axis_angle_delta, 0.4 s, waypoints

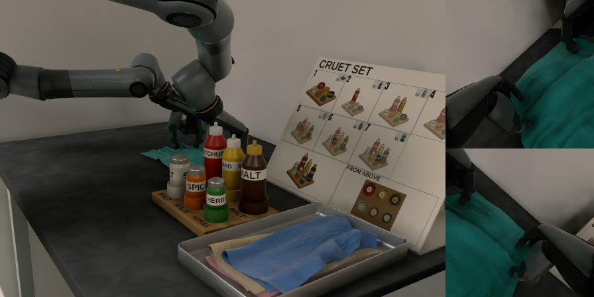R 619 -41 24, -1 0 -100, 100 1 -1, 23, tips 17 20 124, 26 74 125, 6 44 75, -13 40 66. L 627 154 22, 0 1 -100, -99 12 1, 23, tips 17 -20 124, 26 -74 125, 6 -44 75, -13 -40 67. Base. Camera -42 -975 390, 55 79 -28, 82 -57 1

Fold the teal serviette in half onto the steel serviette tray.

right position: 0.0 0.1 -0.5; thumb: 0.0 0.0 0.0; index: 0.0 -0.1 0.0; middle: 0.0 0.0 0.0; ring: 0.0 0.0 0.0
left position: 0.0 0.0 -0.3; gripper: 2.2; thumb: 0.0 0.0 0.0; index: 0.0 0.0 0.0; middle: 0.0 0.0 0.0; ring: 0.0 0.1 0.0
base: 0.0 0.0 0.0
